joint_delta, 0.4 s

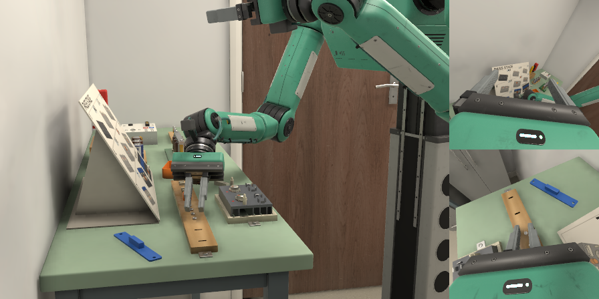R joints 24 -2 -32 78 -146 57 -31, 647 98 44, 38 63 -67, 85 -52 -1, 18. L joints 30 38 -5 106 -72 64 -34, 611 223 432, 34 -94 -7, -92 -35 18, 110. Torso joints 800. Base. Camera 1066 1077 388, -44 -87 -21, -89 45 -1

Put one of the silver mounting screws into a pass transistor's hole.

R499500500498500497499500 L500500500499500500500500 B500500500
